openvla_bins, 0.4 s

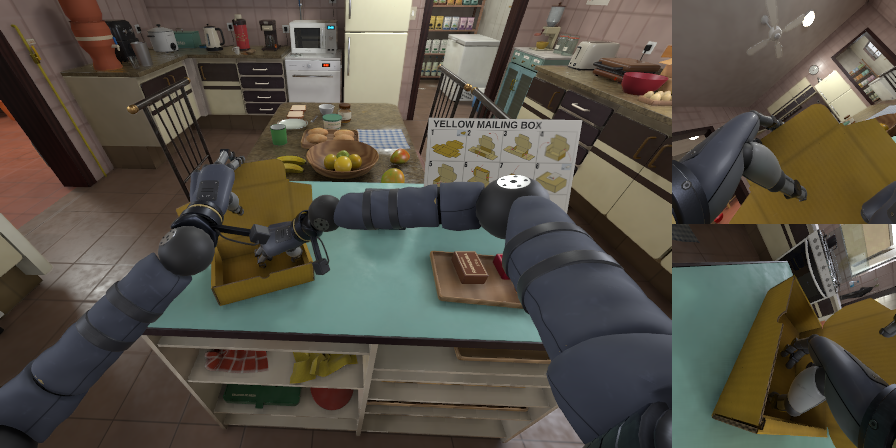R -137 90 700, -9 47 88, -99 6 -13, 53, tips 15 16 124, 24 92 126, 6 77 125, -10 40 66, -21 39 60. L -210 -82 594, -2 -9 100, 2 100 9, 96, tips 15 8 124, 24 -104 125, 6 -103 125, -10 -40 66, -22 -39 59. Base. Head -19 40. Camera 535, 0 -77 -64

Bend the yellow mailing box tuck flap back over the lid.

128 128 128 128 128 128 101 128 128 128 127 119 125 128 128 128 128 128 128 128 128 128 139 149 114 128 129 129 255 128 128 128 128 129 128 128 128 128 128 128 128 128 128 128 128 128 128 128 128
